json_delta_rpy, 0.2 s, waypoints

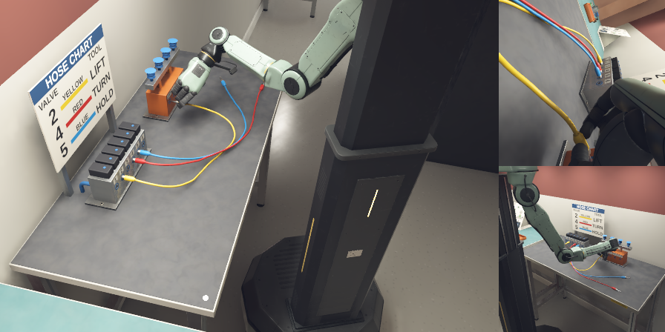R 393 474 59, 11 54 -84, -91 39 14, 2, tips 24 40 129, 24 69 131, 8 54 74, -13 53 67. Base. Camera -889 510 976, 71 -16 -69, -18 -98 5

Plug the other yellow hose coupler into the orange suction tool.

{"arm": {"position": {"x": 1.9, "y": 3.4, "z": -1.2}, "rotation": {"roll": 1.0, "pitch": -0.5, "yaw": 0.5}, "grip": 0.00, "thumb": {"thumb_x": 1.6, "thumb_y": 11.3, "thumb_z": -5.9}, "index": {"index_x": 1.9, "index_y": -9.9, "index_z": -5.7}, "middle": {"middle_x": 0.0, "middle_y": 0.0, "middle_z": 0.6}, "ring": {"ring_x": 0.0, "ring_y": 0.0, "ring_z": 0.1}}, "base": {"forward": 0.1, "left": 0.0, "turn_left": 0.0}}
